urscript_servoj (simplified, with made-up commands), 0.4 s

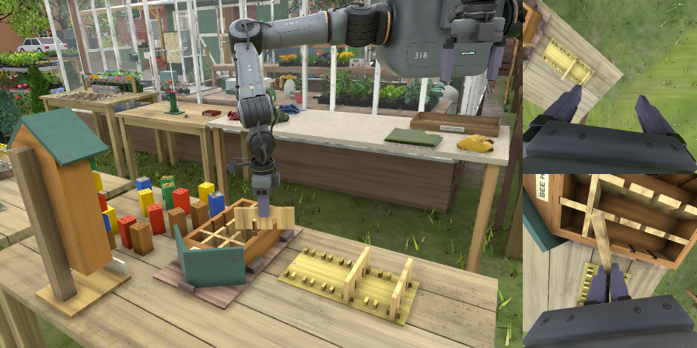R joints 70 88 -106 101 -54 -7 14, 305 -540 168, 0 0 -100, -100 5 0, 10. L joints 144 4 -110 117 -49 41 -152, 318 -40 527, 0 0 -100, 0 100 0, 94. Torso joints 733. Base. Camera 1220 -489 657, -92 -5 -38, -4 100 -5
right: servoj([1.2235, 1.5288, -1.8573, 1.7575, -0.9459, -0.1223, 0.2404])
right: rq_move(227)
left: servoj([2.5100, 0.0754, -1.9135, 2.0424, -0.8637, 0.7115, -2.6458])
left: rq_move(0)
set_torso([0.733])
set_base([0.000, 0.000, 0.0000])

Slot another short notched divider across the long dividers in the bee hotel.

right: servoj([1.1772, 1.6000, -1.8584, 1.6459, -0.8880, -0.0330, 0.3806])
right: rq_move(254)
set_base([0.000, 0.000, -0.0001])
